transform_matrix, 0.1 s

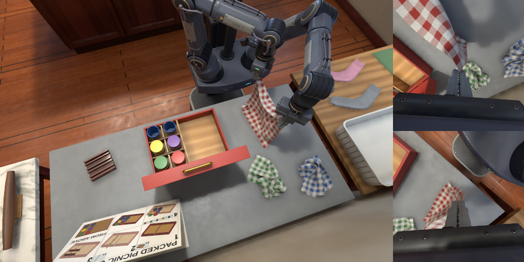R 308 -26 1020, 0 0 -100, -71 70 0, 2. L 552 -24 1020, 7 -13 -99, 71 70 -4, 2. Base. Camera 759 -421 1730, -37 10 -93, 29 96 -2
right matrix: -0.703 -0.711 -0.002 0.308 -0.711 0.703 -0.001 -0.026 0.002 0.000 -1.000 1.020; gripper: 0.002
left matrix: -0.700 0.710 0.075 0.552 0.699 0.703 -0.132 -0.024 -0.147 -0.040 -0.988 1.020; gripper: 0.002
base: 0.000 0.000 0.000

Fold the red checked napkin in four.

right matrix: -0.703 -0.711 -0.001 0.309 -0.711 0.703 0.003 -0.005 -0.002 0.003 -1.000 1.000; gripper: 0.000
left matrix: -0.703 0.709 0.056 0.553 0.703 0.705 -0.099 -0.003 -0.109 -0.030 -0.994 1.001; gripper: 0.000
